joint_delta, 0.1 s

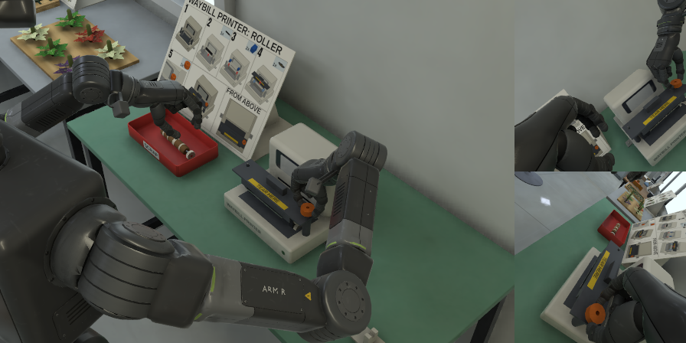R joints 47 34 -38 78 80 -81 -53, 516 -185 124, 0 -1 -100, 21 98 -1, 14, tips 15 27 124, 16 68 125, 6 43 74, -10 40 66, -21 39 59. L joints 35 35 -34 125 37 -72 27, 463 88 242, 25 -24 -94, -83 44 -34, 30, tips 14 -24 124, 24 -69 125, 6 -69 125, -10 -40 66, -22 -39 60. Torso joints 363. Base. Camera -303 -647 1052, 61 44 -66, 58 -81 -1

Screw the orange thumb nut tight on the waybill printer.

R427531524642330594844486t500510497i501490497m500500498r500500497l501500497 L500500500500501500500500t500500500i500500500m500500500l500500500 B500500500
